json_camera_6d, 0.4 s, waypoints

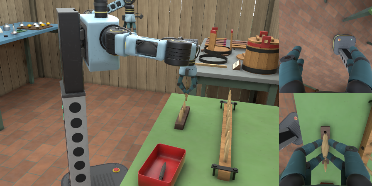R 234 -15 1383, -1 92 39, 95 12 -27, 9, tips 18 -13 131, 19 12 131, -19 8 128, -19 -5 128. L -65 -380 1810, -2 93 38, 31 36 -88, 112, tips 19 66 131, 19 -66 131, -19 -66 131, -19 66 131. Base. Camera 642, 1 -93 -38
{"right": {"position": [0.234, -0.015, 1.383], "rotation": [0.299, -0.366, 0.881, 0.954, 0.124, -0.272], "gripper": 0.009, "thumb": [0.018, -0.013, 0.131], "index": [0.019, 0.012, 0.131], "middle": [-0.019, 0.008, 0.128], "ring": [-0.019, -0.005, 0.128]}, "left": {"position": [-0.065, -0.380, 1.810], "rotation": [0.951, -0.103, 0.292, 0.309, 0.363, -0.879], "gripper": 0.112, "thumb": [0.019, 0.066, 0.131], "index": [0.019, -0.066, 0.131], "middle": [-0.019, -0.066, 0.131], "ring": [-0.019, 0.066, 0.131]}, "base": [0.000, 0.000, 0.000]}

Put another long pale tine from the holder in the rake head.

{"right": {"position": [0.253, -0.063, 1.300], "rotation": [0.299, -0.362, 0.883, 0.954, 0.126, -0.271], "gripper": 0.000, "thumb": [0.018, -0.006, 0.128], "index": [0.019, 0.001, 0.126], "middle": [-0.019, 0.003, 0.126], "ring": [-0.019, 0.000, 0.126]}, "left": {"position": [-0.065, -0.380, 1.811], "rotation": [0.951, -0.104, 0.292, 0.309, 0.364, -0.879], "gripper": 0.112, "thumb": [0.019, 0.066, 0.131], "index": [0.019, -0.066, 0.131], "middle": [-0.019, -0.066, 0.131], "ring": [-0.019, 0.066, 0.131]}, "base": [0.000, 0.000, 0.000]}
